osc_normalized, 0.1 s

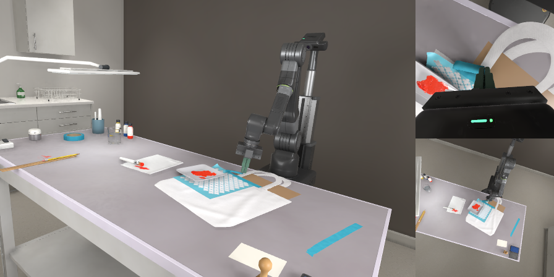R 375 -69 29, -1 -16 -99, -47 87 -14, 2. Camera 1458 490 450, -79 -57 -23, -59 80 7

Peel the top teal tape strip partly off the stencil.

[0.005, 0.003, -0.001, 0.012, 0.006, -0.021, 1.00]
